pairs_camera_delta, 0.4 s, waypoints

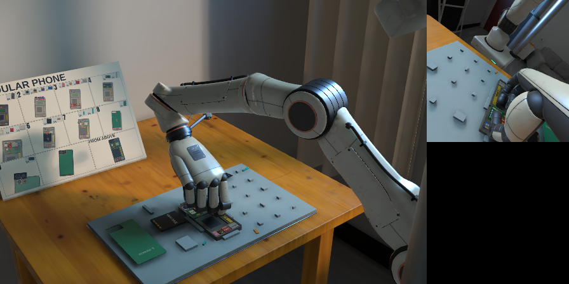R -14 174 1306, 2 91 42, 60 33 -73, 8, tips 25 46 152, 25 89 155, 9 61 105, -14 57 93, -30 55 85. Camera 1511, 0 -89 -45

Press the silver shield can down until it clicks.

position x=+1 y=+12 z=+4 rotation rx=-1.0 ry=+0.0 rz=-0.6 grip=+6 thumb thumb_x=-2 thumb_y=-5 thumb_z=+7 index index_x=-1 index_y=+0 index_z=+2 middle middle_x=+0 middle_y=+0 middle_z=+0 ring ring_x=+0 ring_y=+0 ring_z=+0 little little_x=+1 little_y=+0 little_z=-1
